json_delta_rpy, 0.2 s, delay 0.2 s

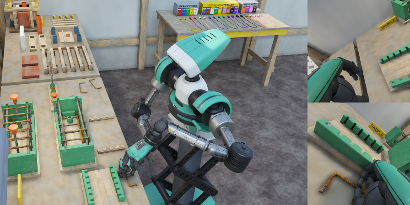R 420 104 -2, 11 -1 -99, 99 -11 11, 0, tips 18 34 107, 19 52 107, 6 43 66, -9 40 60, -20 37 55. L 461 301 274, 0 0 -100, -100 -6 0, 41, tips 15 -19 125, 24 -74 125, 6 -74 126, -9 -40 65, -21 -39 60. Base. Camera 885 1249 1284, -38 -74 -55, -91 41 7

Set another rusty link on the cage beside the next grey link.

{"right": {"position": {"x": 1.0, "y": -0.3, "z": 15.9}, "rotation": {"roll": -0.1, "pitch": -0.1, "yaw": 1.1}, "grip": 0.01}}
